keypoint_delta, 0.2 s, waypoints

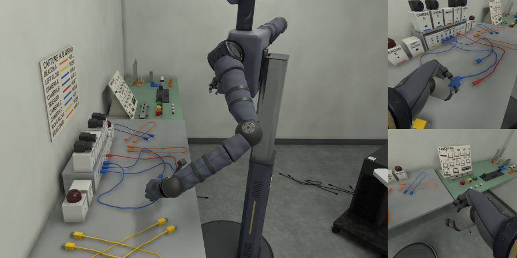R 149 536 1828, -34 85 -39, -75 0 66, 17, tips 15 24 125, 15 70 125, 6 44 74, -10 40 66, -21 39 59. L -91 726 1019, 20 81 55, 91 6 -41, 1, tips 16 -34 123, 16 -60 124, 6 -40 64, -10 -38 59, -20 -38 54. Base. Camera 776, 2 40 92, 100 -5 0

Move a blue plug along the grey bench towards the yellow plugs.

R500500500497500503504500497t500500500i500500500m500499499r500500500l501499499 L515498495518498492529498493t504464481i507534480m499500500r500500499l501500500 B500500500
